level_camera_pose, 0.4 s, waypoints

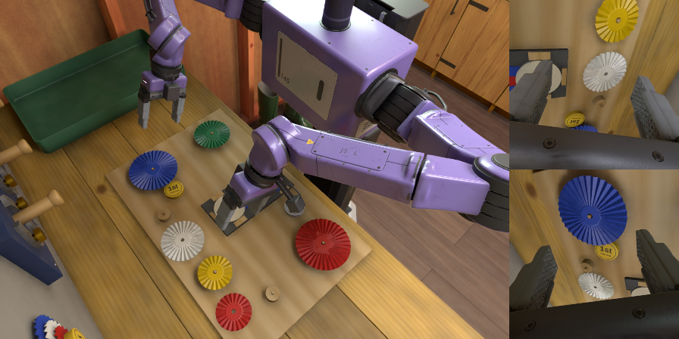R -238 669 619, -25 92 -30, 74 38 55, 81. L -33 670 352, -35 92 -17, -73 -38 -57, 81. Base. Camera 836, 0 82 57, 100 0 0
R441667405475592470574538555081 L492668338465592483427462443081 B500500500

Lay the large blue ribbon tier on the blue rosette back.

R433668405484597481577525559078 L474668351477597489423475441075
